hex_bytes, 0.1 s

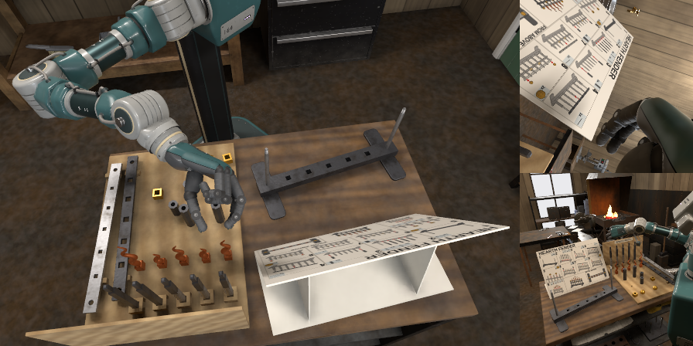R -93 530 235, 11 41 -91, 99 -1 12, 29, tips 15 25 124, 24 69 125, 6 68 125, -10 40 66, -21 39 60. Base. Camera 823, -3 85 53, 100 4 0

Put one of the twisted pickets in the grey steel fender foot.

80F7FF808800800800B34800800800800800800800800800800800800800800800800800800
